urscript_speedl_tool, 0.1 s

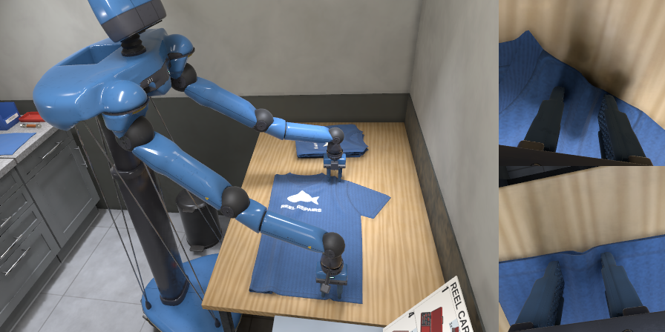R 150 1082 792, 0 100 0, -98 0 20, 40. L 269 1081 1401, 0 100 -1, 98 0 -19, 37. Base. Camera 1096, -6 57 82, 99 11 0

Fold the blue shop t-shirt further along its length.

speedl(in_tool([0.007, 0.014, 0.001, 0.00, 0.00, 0.00]), a=5) # right
rq_move(168) # right
speedl(in_tool([0.008, -0.008, -0.002, 0.00, 0.00, 0.00]), a=5) # left
rq_move(165) # left
set_base([0.000, 0.000, 0.00])
